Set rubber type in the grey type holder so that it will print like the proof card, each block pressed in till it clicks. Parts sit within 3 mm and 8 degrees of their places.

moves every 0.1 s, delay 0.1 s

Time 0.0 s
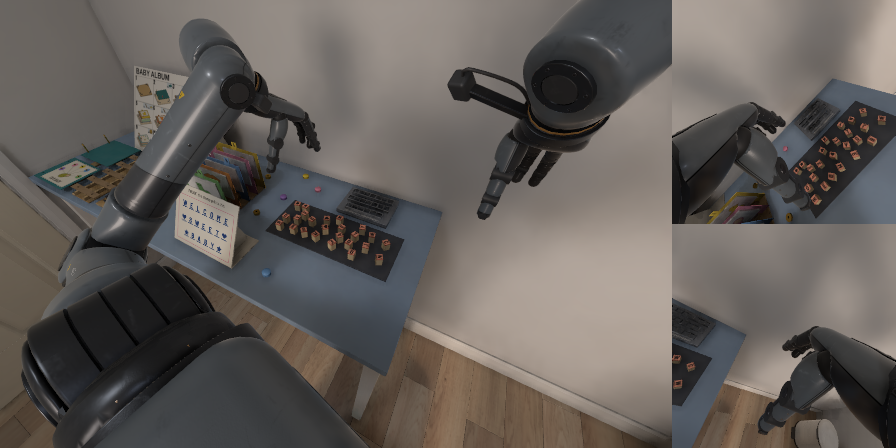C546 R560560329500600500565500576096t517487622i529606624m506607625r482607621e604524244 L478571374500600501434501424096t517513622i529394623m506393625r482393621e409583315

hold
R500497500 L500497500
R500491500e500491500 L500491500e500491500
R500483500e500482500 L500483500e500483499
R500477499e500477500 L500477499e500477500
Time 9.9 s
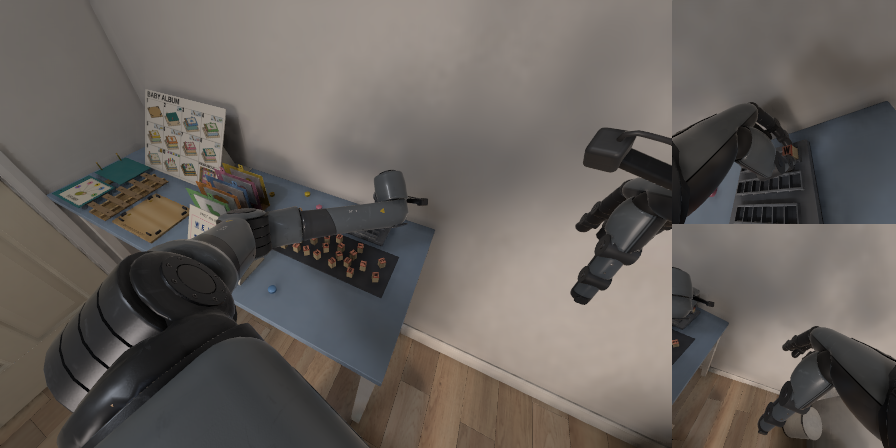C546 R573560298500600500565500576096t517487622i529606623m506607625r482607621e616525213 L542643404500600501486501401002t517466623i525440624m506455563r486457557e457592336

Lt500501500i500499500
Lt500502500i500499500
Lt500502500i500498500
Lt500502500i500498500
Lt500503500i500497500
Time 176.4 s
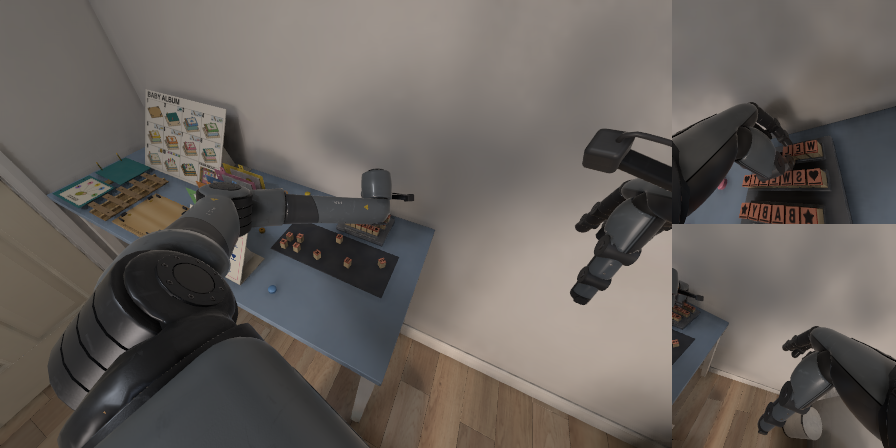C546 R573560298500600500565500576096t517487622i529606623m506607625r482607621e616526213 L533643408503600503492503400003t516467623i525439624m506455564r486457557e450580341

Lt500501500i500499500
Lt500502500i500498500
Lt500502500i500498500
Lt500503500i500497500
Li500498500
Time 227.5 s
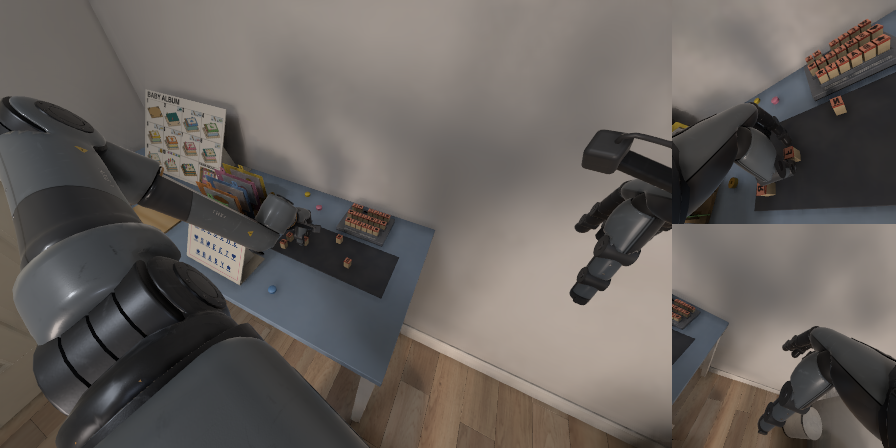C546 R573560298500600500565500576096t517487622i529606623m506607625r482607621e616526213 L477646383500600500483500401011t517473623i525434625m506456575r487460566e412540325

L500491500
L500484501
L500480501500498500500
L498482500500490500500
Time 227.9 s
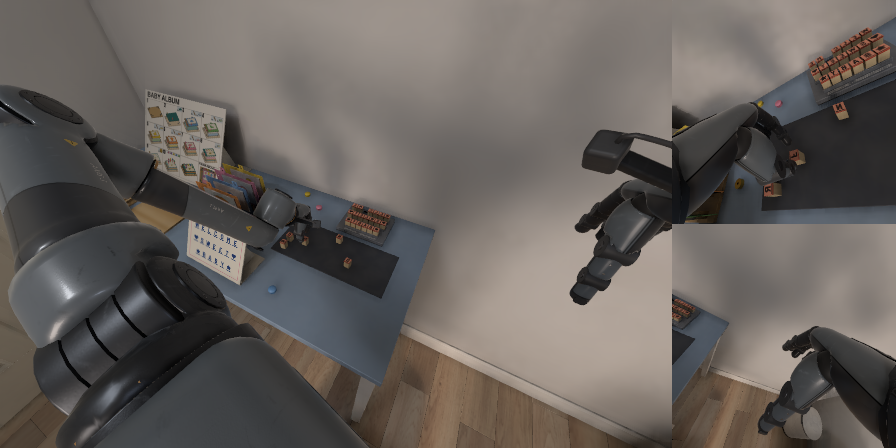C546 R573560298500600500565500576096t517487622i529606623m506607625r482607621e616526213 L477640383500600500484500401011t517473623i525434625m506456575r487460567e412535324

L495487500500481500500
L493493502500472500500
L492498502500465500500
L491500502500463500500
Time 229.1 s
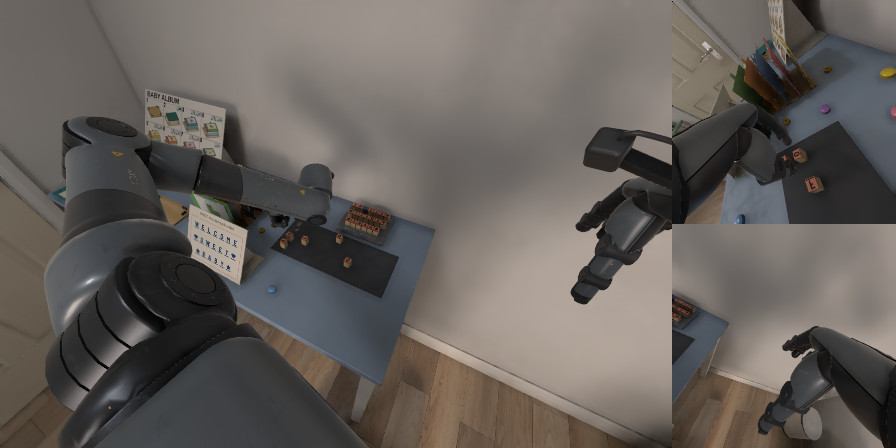C546 R573560298500600500565500576096t517487622i529606623m506607625r482607621e616525213 L467637386500600500596500472011t517473623i525434625m506456575r487460567e422550335

L494506501
L496505500
L498502500500500500500
L500501500
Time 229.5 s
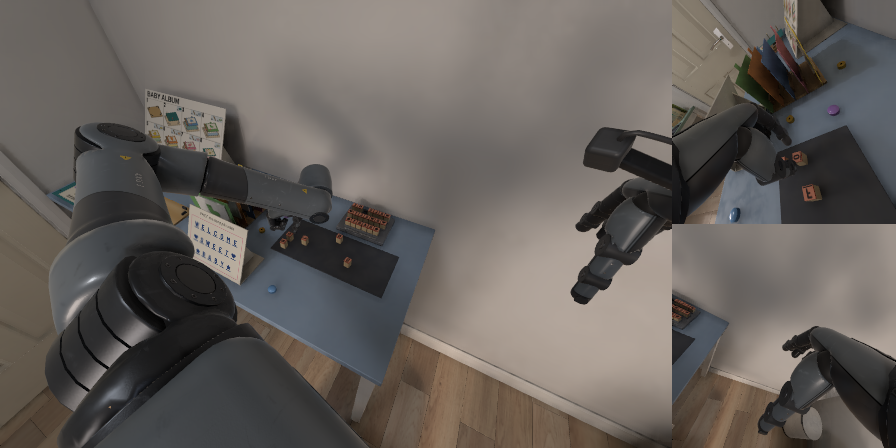C546 R573560298500600500565500576096t517487622i529606623m506607625r482607621e616525213 L465639386500600500597500476011t517473623i525434625m506456575r487460567e422551335

hold
hold
hold
L500506500
L500513499500501500500
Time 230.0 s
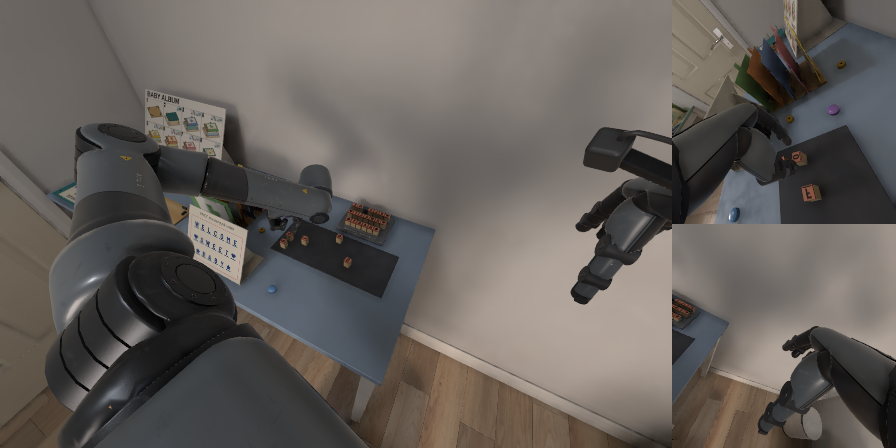C546 R573560298500600500565500576096t517487622i529606623m506607625r482607621e616525213 L465640386500600500597500476011t517473623i525434625m506456575r487460567e422552335

L500515499
L501512499t500498500i500502500
L500508500t500496500i499505500
L500505500t500496500
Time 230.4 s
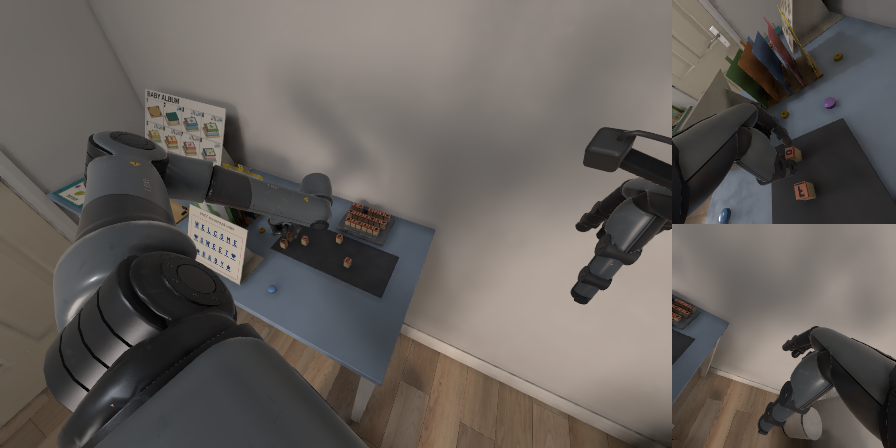C546 R573560298500600500565500576096t517487622i529606623m506607625r482607621e616525212 L465645386500600500597500475009t517471623i525436625m506456575r487460567e423555336

Lt500496500i499505500
Lt501500500i500501500
Lt501491497i499510496m500500499r500500499
L500498500t502482494i499518492m500500497r500500497
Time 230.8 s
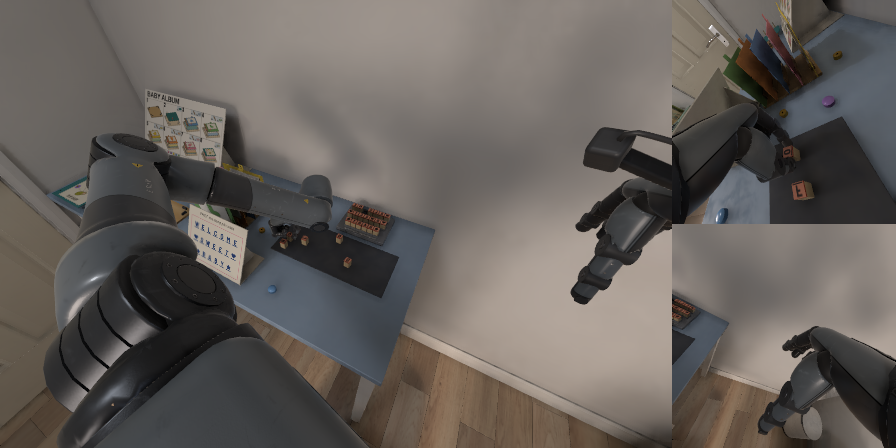C546 R573560298500600500565500576096t517487622i529606623m506607625r482607621e616525213 L465646386500600500597500475004t517469623i525440625m506456574r487460566e423555336

L500491500t502479492i498520491
L500483500t503479493m500500497r500500497
L500477499i498519491m500500497r500500497
L500475500500502500500t506481493m500500497r500500497
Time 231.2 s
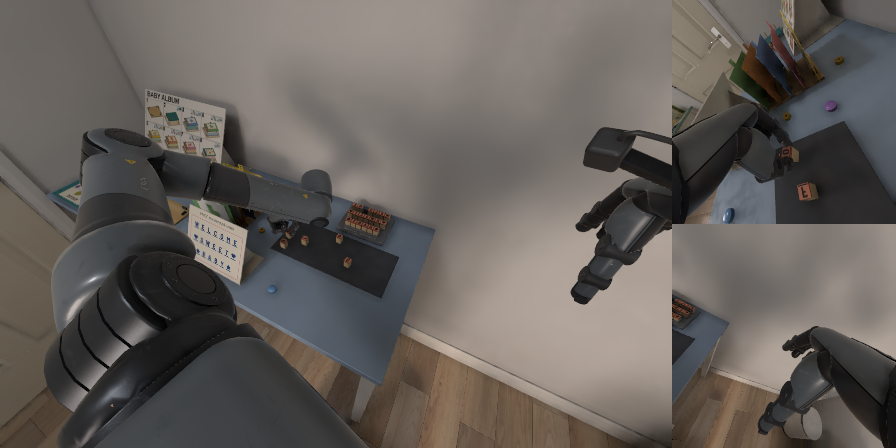C546 R573560298500600500565500576096t517487622i529606623m506607625r482607621e616525213 L465640386500600500597500475001t514466622i525442624m506456570r487460563e422552335

L500483501500510500500t506482494i498518492m500500497r500500497
L501494503500520500500t506484494i499517493m500500497r500500497
L501500504500529500500t506485495i499516494m500500497
L500501504500536500500t506486495i499515494m500500497r500499498
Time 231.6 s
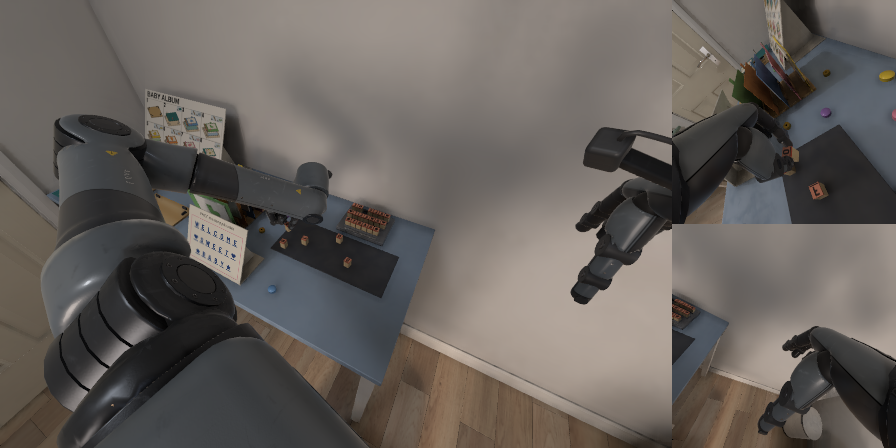C546 R573560298500600500565500576096t517487622i529606623m506607625r482607621e616525212 L466635387500600500586500449001t515466622i525441624m506456567r487460559e418546332

L500500504500539499500t505487496i499515494m500500497r500499498
L501499504500540499500i499514494m500499498
L501499504500540500500t504488496i499513495r500499499
L501500505500540500500
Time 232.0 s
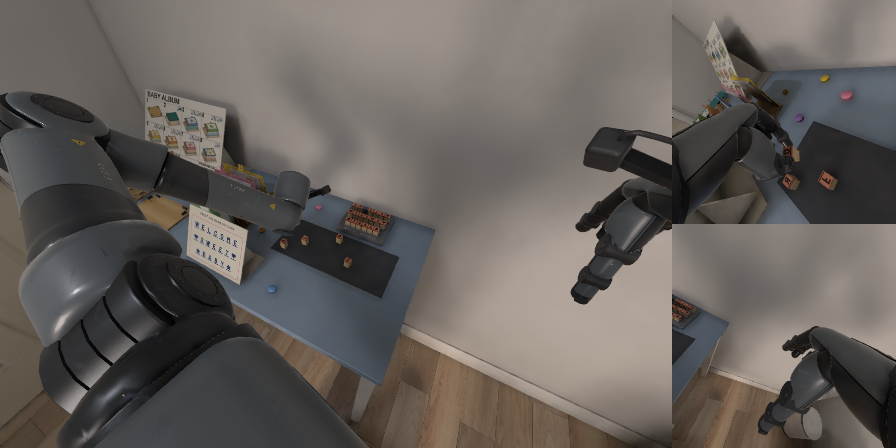C546 R573560298500600500565500576096t517487622i529606623m506607625r482607621e616525213 L466635389499600500543500410002t516467623i525441624m506455564r487458557e413537326

L501500505500540499500r500499499
L500500505500540499500
L500500505500540499500t504485496i499515494
L501500505499540499500t504485495
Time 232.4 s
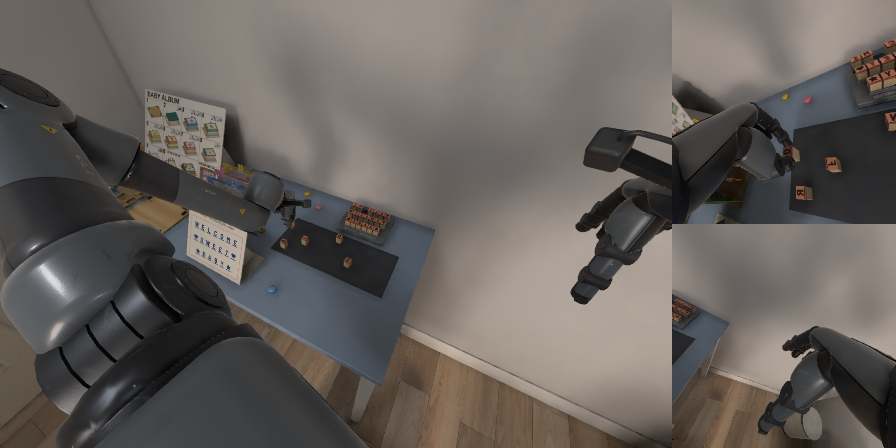C546 R573560298500600500565500576096t517487622i529606623m506607625r482607621e616525213 L467635391499600501485500401002t516467623i525441624m506455564r486457556e412529321

L501500504499540499500
L500499505500539499500
L501499506500539499500
L502500506499539499500
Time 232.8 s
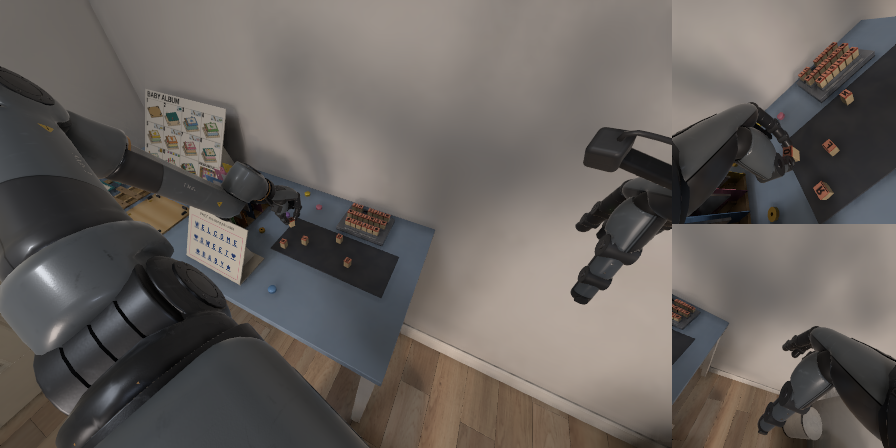C546 R573560298500600500565500576096t517487622i529606623m506607625r482607621e616525213 L467635393499600501432500427002t516467623i525441624m506455564r486457556e411530321

L502500506499540499500
L500500505499540499500
L501500505499539499500
L501500505499538500500
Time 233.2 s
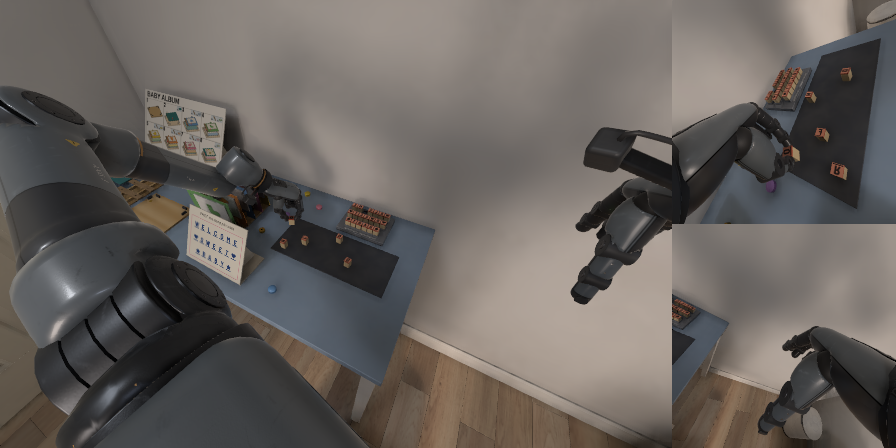C546 R573560298500600500565500576096t517487622i529606623m506607625r482607621e616525212 L468635395500600500402500478002t516467623i525441624m506455564r486457556e413540326

L501502504500533500500
L501504503500526500500
L502506504499514500500
L502507505
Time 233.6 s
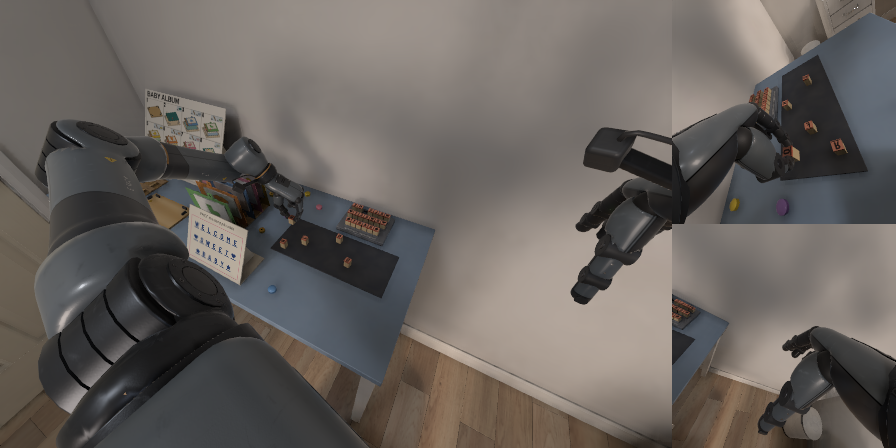C546 R573560298500600500565500576096t517487622i529606623m506607625r482607621e616525212 L468637397500600500401500516002t516467623i525441624m506455564r486457556e417550332

L501513504
L500518501
L500517500
L500512500
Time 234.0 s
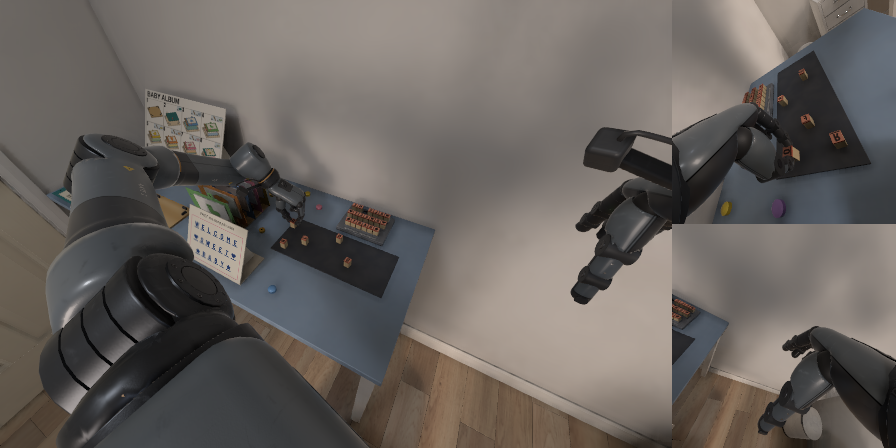C546 R573560298500600500565500576096t517487622i529606623m506607625r482607621e616525212 L469644398500600500401500516002t516467623i525441624m506455564r486457556e420556333

L500508500
L500504500
hold
hold
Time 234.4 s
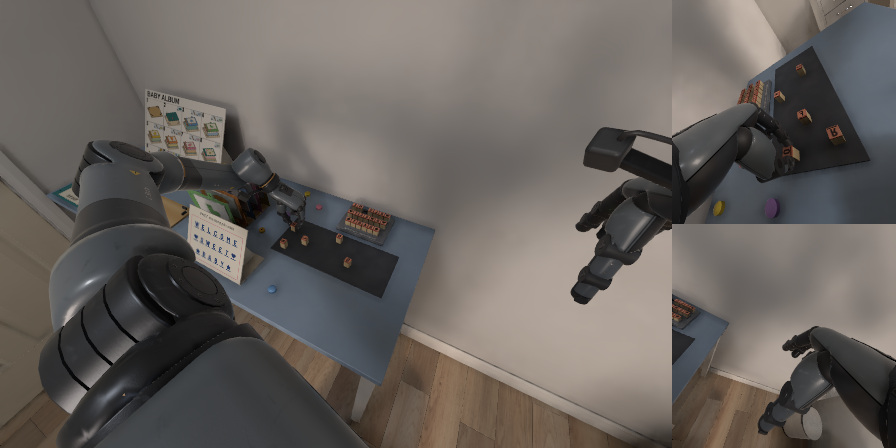C546 R573560298500600500565500576096t517487622i529606623m506607625r482607621e616525213 L468646398500600500401500516002t516467623i525441624m506455564r486457556e420557334

Lt503490497i499511496
Lt501496499i500504499
Lt500501500i500499500
Lt500501500i500499500
Lt500502500i500498500
Lt500502500i500498500
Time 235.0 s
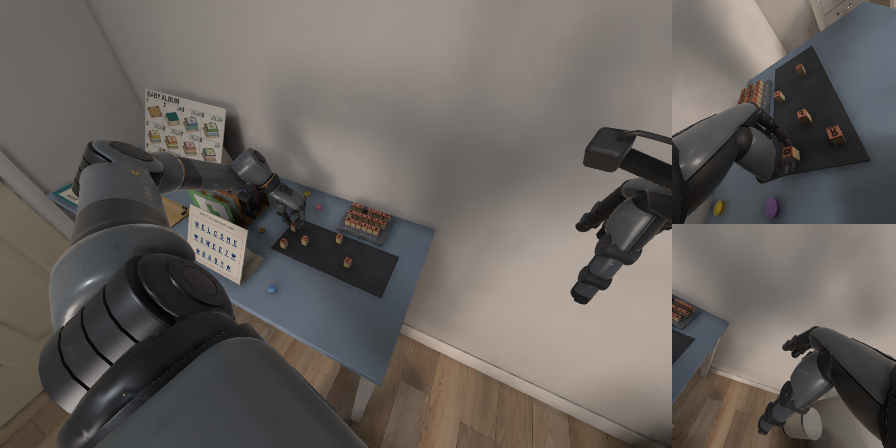C546 R573560298500600500565500576096t517487622i529606623m506607625r482607621e616525213 L468646398500600500401500516005t516469623i525439625m506455564r486457556e420557334

Lt500503500i500498500
Li500498500m500500502r500501502
Lt501502500i500498500m500501505r500501505
Li500498500m500502507r500503506
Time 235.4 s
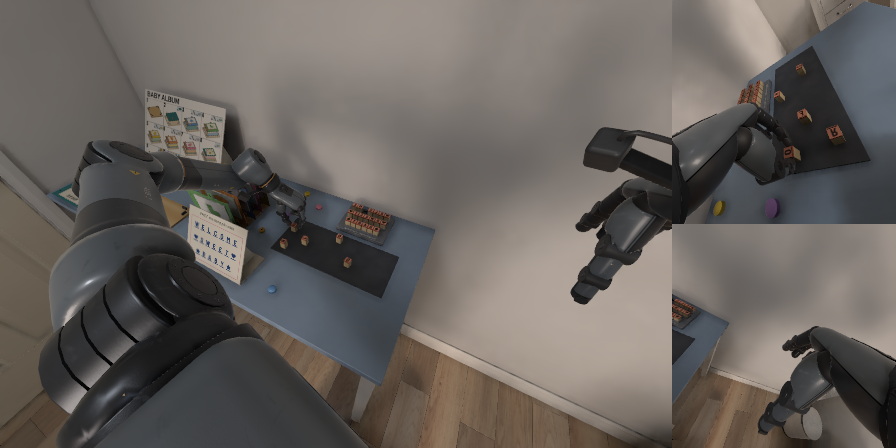C546 R573560298500600500565500576096t517487622i529606623m506607625r482607621e616525213 L468646398500600500401500516009t516471623i525437625m506455565r487458557e420557334

Li500498500m500501507r500502506
Lt500501501m500500506r500501505e497509497
L501500499r500499504e495514495
Le495515494
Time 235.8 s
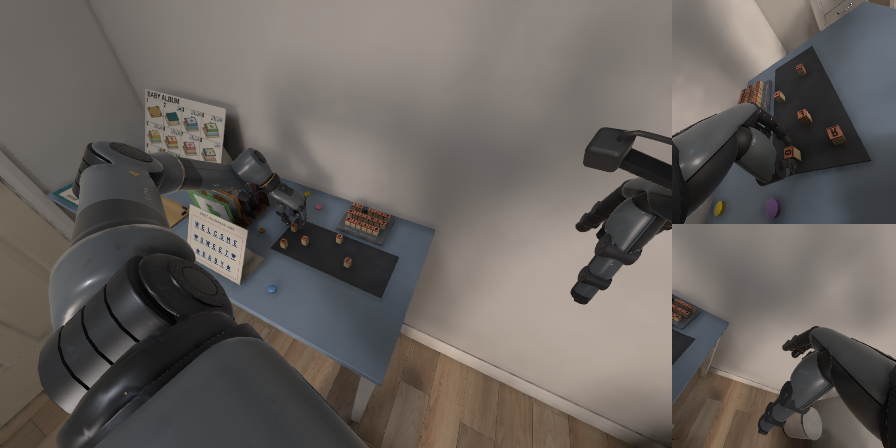C546 R573560298500600500565500576096t517487622i529606623m506607625r482607621e616526213 L469646398500600500401500516011t516473623i525435625m506456573r487460565e419560332

Lm500500501e496515494
Lr500500501e497516494
L500501500e499518496
Le499519494
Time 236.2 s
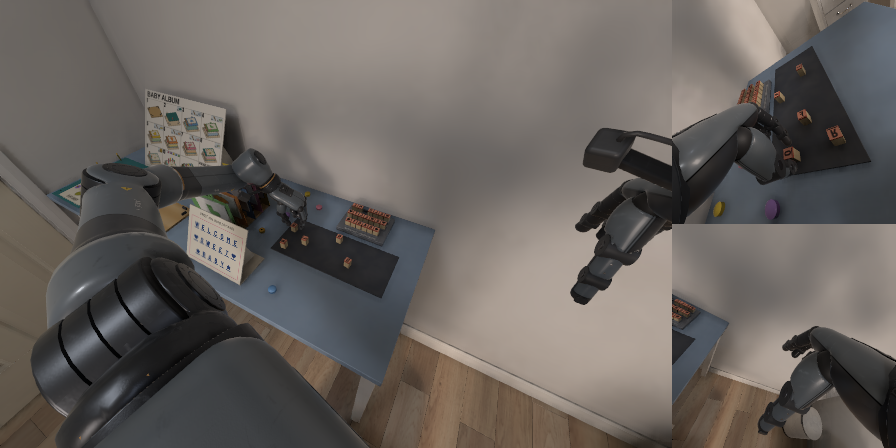C546 R573560298500600500565500576096t517487622i529606623m506607625r482607621e616526213 L469646398500600500401500516011t516473624i525434625m506456575r487459567e418567330

Le500519495
L500500499e500517494
Le502519495
Le503519495
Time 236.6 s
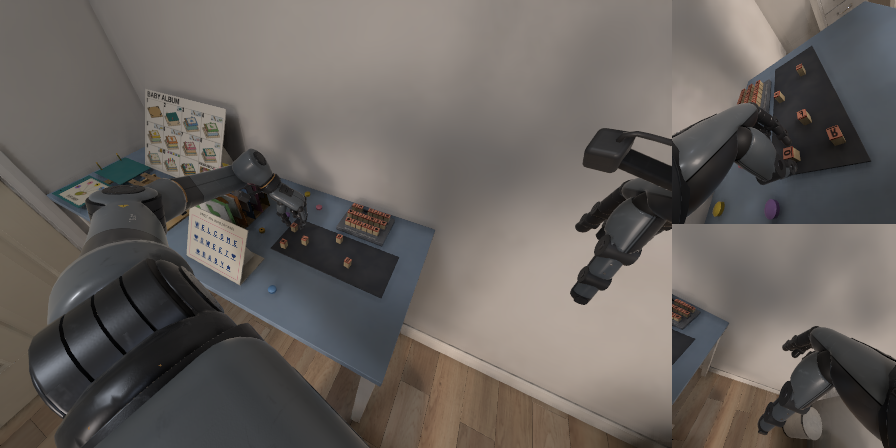C546 R573560298500600500565500576096t517487622i529606623m506607625r482607621e616525213 L469646398500600500401500516011t516473624i525434625m506456575r487460567e418575327

Le505520495
L501500500e506520495
Le507520495
L501500499500501500500e509520495
